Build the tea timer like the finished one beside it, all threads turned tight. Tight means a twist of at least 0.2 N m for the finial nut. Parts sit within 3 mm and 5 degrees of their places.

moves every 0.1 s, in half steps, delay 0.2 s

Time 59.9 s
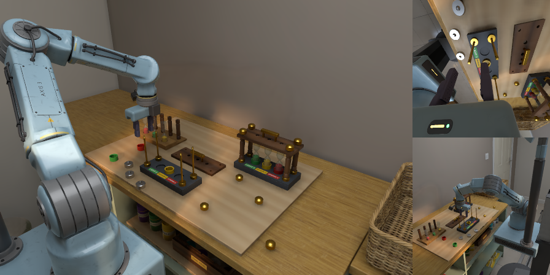C527 R448611487496600503560500580045e388534437

R414552548505474509500
R420558543505474509500
R425562541503472508500e480542518
R433568538503472508500
R442566531502476505500
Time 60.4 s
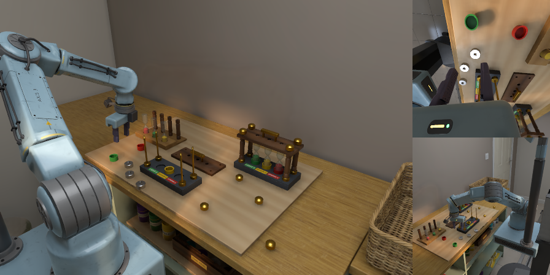C527 R426624499489599505540500592045e383540439

R462554519502484505500
R480538512500490504500
R493520506501494503500
R497510501
R500504500500498500500
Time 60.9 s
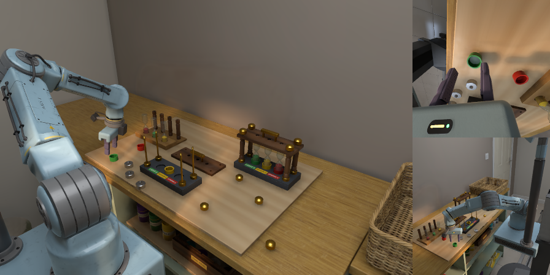C527 R413640506483598503521500598045e380551445

hold
R500500500
hold
hold
R502516501
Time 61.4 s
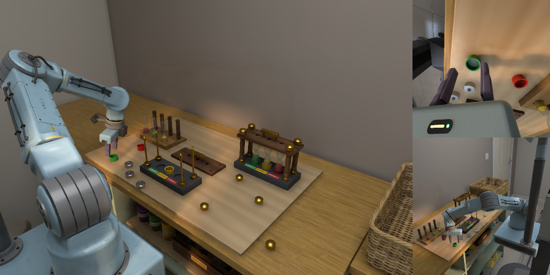C527 R413640506483598503520500598045e380551445

R502530501
R501532498
R500522496
R500514496
hold
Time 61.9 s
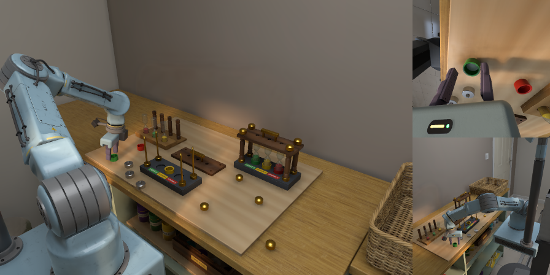C527 R413645506483598503520500598045e380554446

hold
R500500500500500500460
R500500500500500500460e494506500
R501500498500500500460
R499500497500500500466
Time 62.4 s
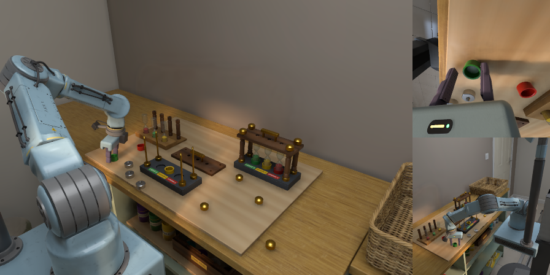C527 R413647506483598503520500598040e379556447

R500500500
hold
R500496500
R503484497
R510466496
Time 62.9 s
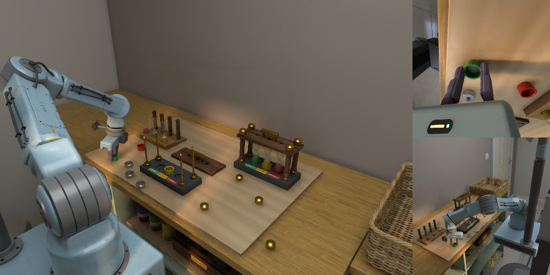C527 R413647505483598503520500598030e379555447

R523444490
R537428483
R546420475
R551420475e529442477
R558418474e531442476
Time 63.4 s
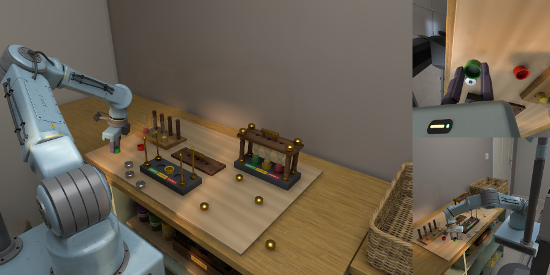C527 R418635503483598504520500598030e383546444

R559422472e536444475
R562424469
R565428468
R572438466
R578452462
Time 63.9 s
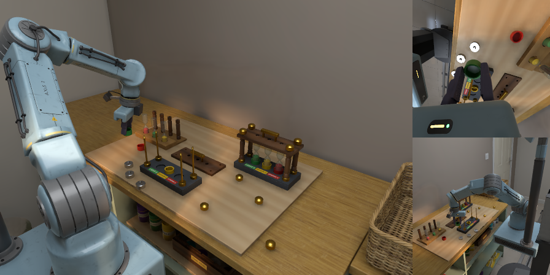C527 R433613495483598504520500598030e392530437

R578484462
R577520464501500498500e538498517
R559558472e525522536
R538584481
R522594489
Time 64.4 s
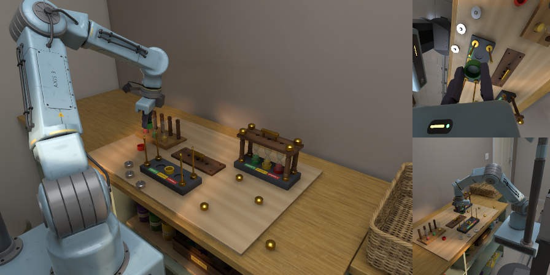C527 R454605485483598504520500598030e406521435

R513592494
R506576496
R503556499
R501536498
R500520500e496518511
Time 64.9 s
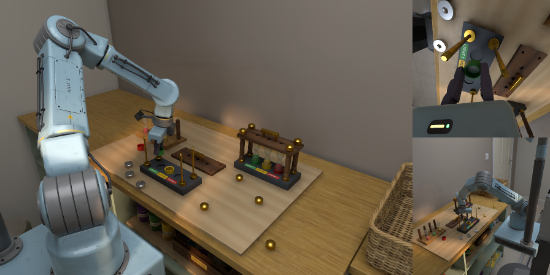C527 R461630482483599504520500598030e410534449

R500508500
hold
hold
R500514500
R497528501
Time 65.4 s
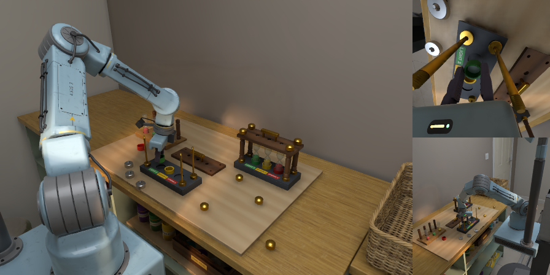C527 R461634481484599504520500598030e409536450

R499530502
R500522500499500502500
R500518500
R500516500500500500500
R500510500
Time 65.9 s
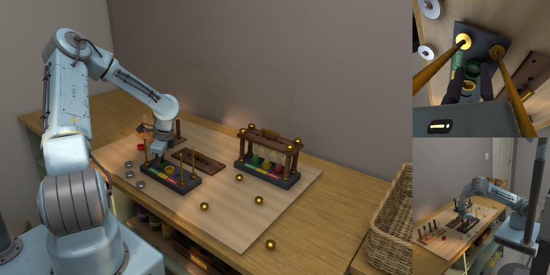C527 R461641482483598503520500598030e411540453

hold
hold
R500502500500500500511
hold
hold
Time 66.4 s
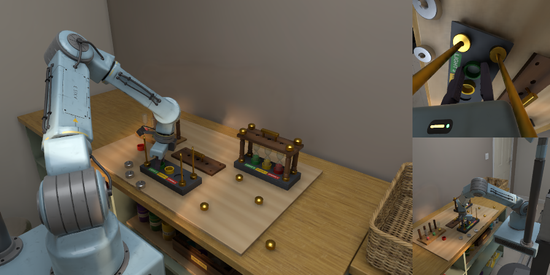C527 R461642482483598503520500598031e410541454

R499498502
R501492503
R501482503
R501464503501502498500
R500446500500504496500
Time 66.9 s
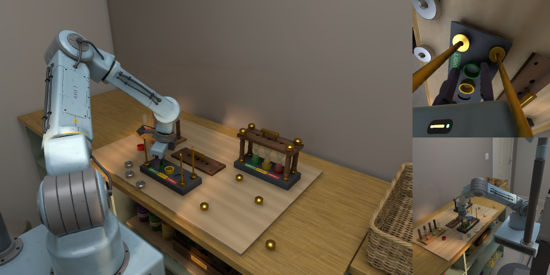C527 R461641482483598503520500598041e411540453

R500430500499506493500e476466469
R501414503497508490500e468464461
R496404509496510488504
R493402519496512488500
R483426538496512488500
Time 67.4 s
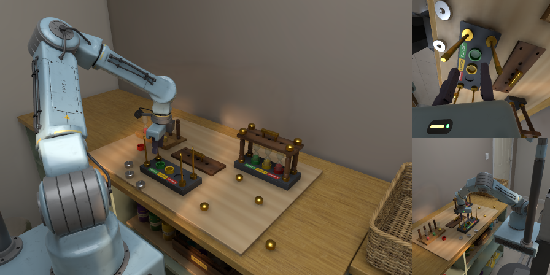C527 R461619483491600503526500596042e404530443

R468462565496512488500
R457498582494512487500
R456526584494510489500e463574539
R457542582496510490500
R460550579496512488500
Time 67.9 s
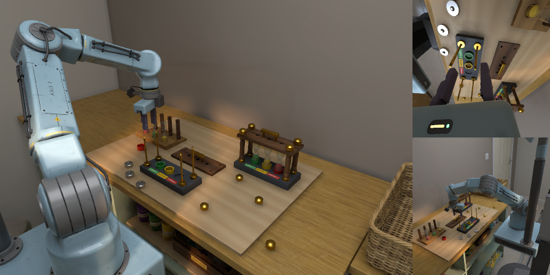C527 R453610498501600499536500593045e396534443

R461556575496512488500
R461564575496510490500
R466566564496510490500
R472572553496510490500
R481566536497508492500
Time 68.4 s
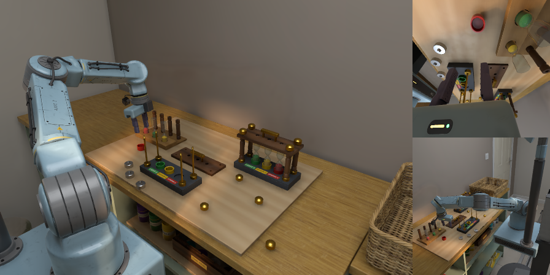C527 R441627520513599493547500588045e391561456

R493556519498506495500
R500538506499504497500e498538510
R501522503499502497500
R500510500
R501504498
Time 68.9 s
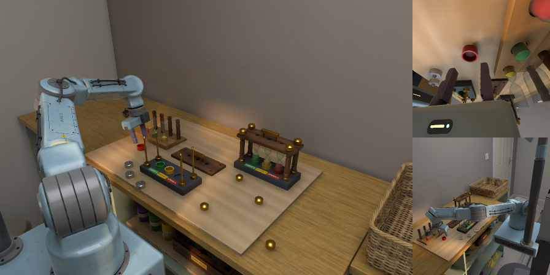C527 R439639526517598489551500586045e391573460

hold
hold
R500516500
R501532498500502500500
R499534497
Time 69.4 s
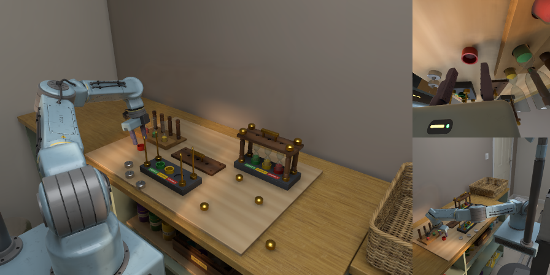C527 R438641525518598489551500586045e391575460

R498524495
R497512497
hold
hold
R500500500500500500460
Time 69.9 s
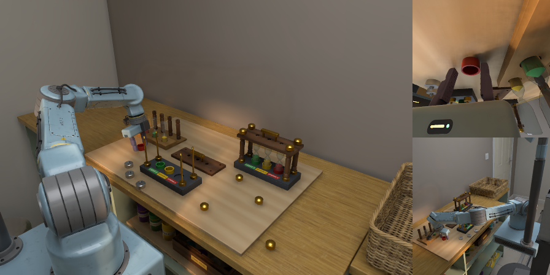C527 R438647525518598489552500585045e390578461

R500500500500500500460
R501500498500500500460
R501500498500500500464
hold
hold
R500496500
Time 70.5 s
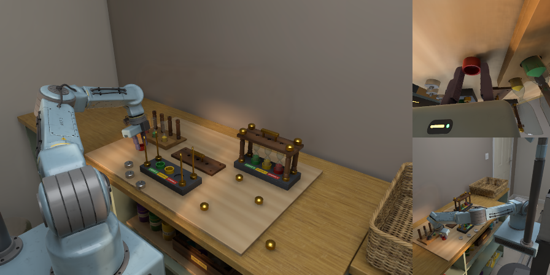C527 R438647524518598489552500585031e390578461

R500480500
R501458498
R502432494
R507412488
R515400478e501436481
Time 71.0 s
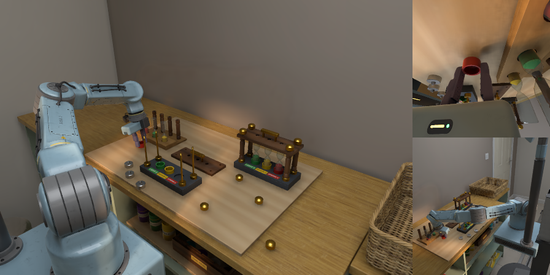C527 R438641524518598489552500585031e390572459

R523402470e501436477
R532408459e502430473
R540418447500500500500e501432470
R548430435
R553444426
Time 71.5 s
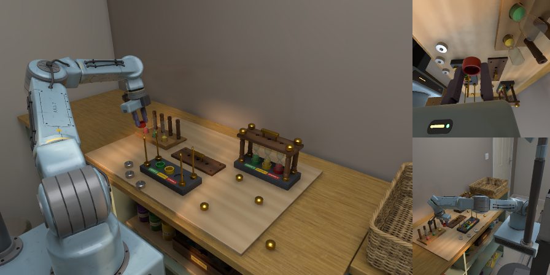C527 R444615516518598490552500585031e390553452

R558460420
R561474417
R563492413
R563508413e510474487
R561524417e512486496
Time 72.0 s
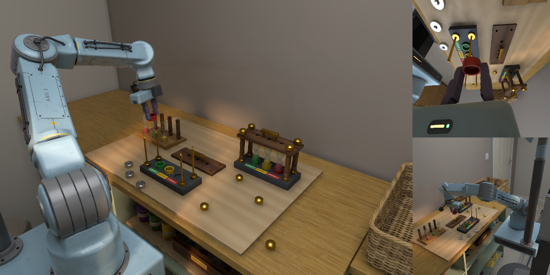C527 R460603495518598490552499585031e392538444

R557540422e518492503
R552556428e521502513
R547570437e523514522
R537582450e524526531
R527588464500500500500e523534535
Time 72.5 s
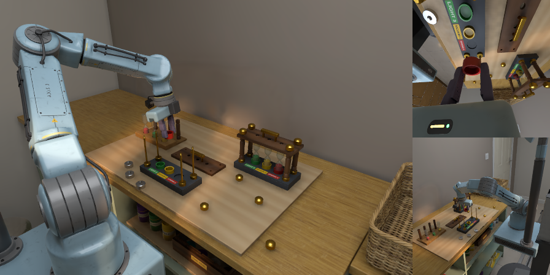C527 R476613473518598490552500585031e397537446

R514574480e518534531
R506558490e512528524
R501536496e505520515
R501520498
hold
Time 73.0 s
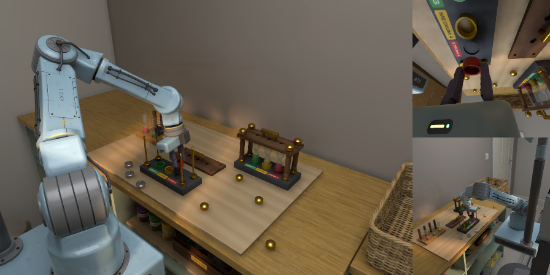C527 R481633466518598489552500585031e401545453

hold
hold
hold
R500514500
R498528499501500498500
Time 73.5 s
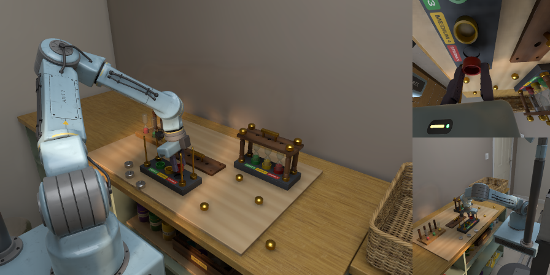C527 R481634465518598489552500585031e402546454

R498528499
R499522497
R501518498
R500516500
hold
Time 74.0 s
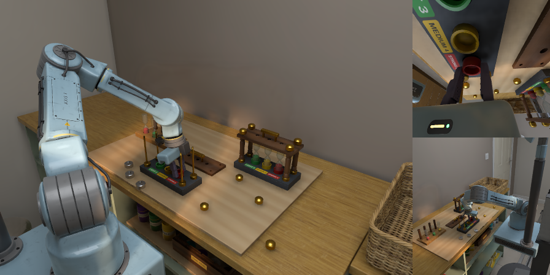C527 R481641465519598490552499585031e402550456

R500502500
hold
hold
R500502500500500500510
hold
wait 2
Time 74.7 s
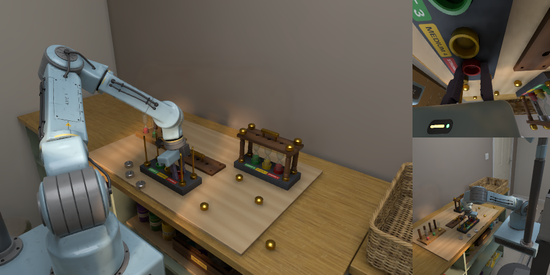C527 R481642465518598490552499585038e402550456

R501492503
R501480503
R501466503
R501450503501504503500
R499436514502508505500
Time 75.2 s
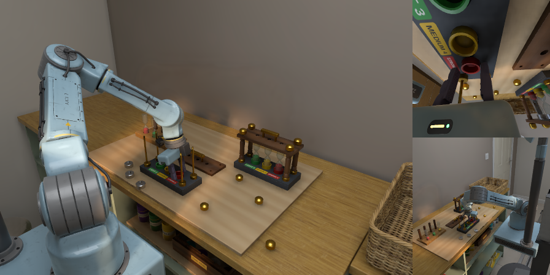C527 R481640465519598490552499585041e402549456

R496428537502510505500e497472481
R495436561502510505490e500488494
R493456583504510506500
R492474596504512506500
R492484602504512506500
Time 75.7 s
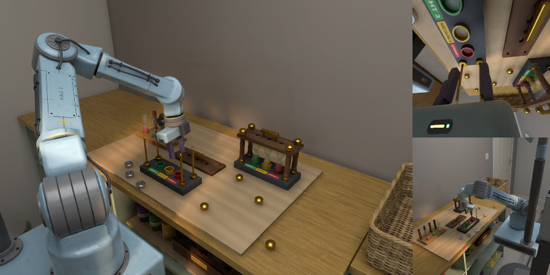C527 R480622475513599491559500581038e403542452

R492490602505510504500
R492494602507510505500
R491496604506512507500
R492500602506512507500
R493502605507512505500e545552533
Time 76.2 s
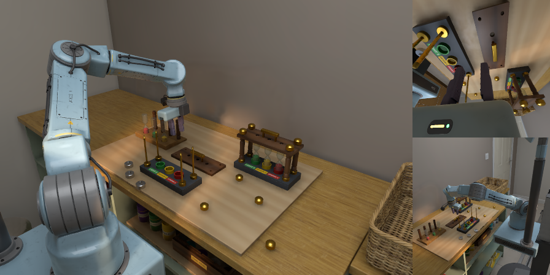C527 R478618503508600494567500574031e411550459

R492502607507510505500
R492504600507510505500
R493504588507510505500
R493506577505508504500
R496510559505506504500
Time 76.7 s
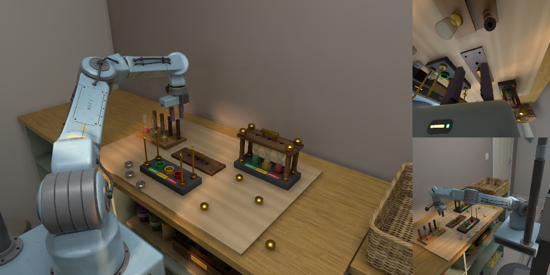C527 R475618531503600498575500566031e427564467

R499514540
R498514521
R499510508502502501500
hold
R502502501
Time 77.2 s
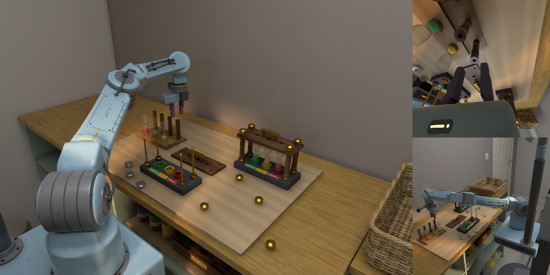C527 R474621542500600500578500563031e437571470

hold
hold
R499514497
R500530496499498502500
R499542497
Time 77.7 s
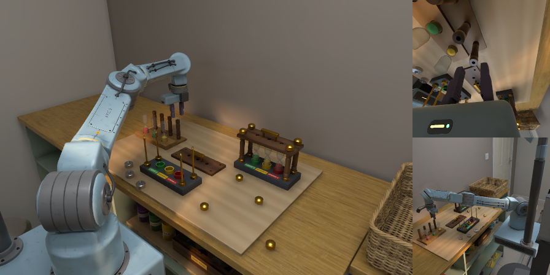C527 R475622543500600500578500562031e436572470

R501542498
R497534497
R495522496
R496510499
hold
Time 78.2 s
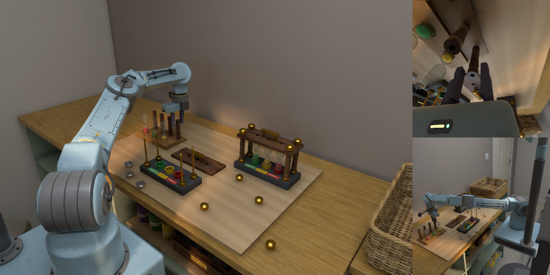C527 R474632542499600500578500563031e434575471

hold
R500500500500500500469
hold
hold
hold
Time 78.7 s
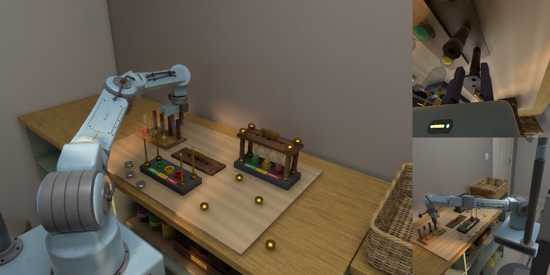C527 R474632542500600500578500563024e434575471

hold
R500500500
R500498500
R500484500
R501468498
R502458490
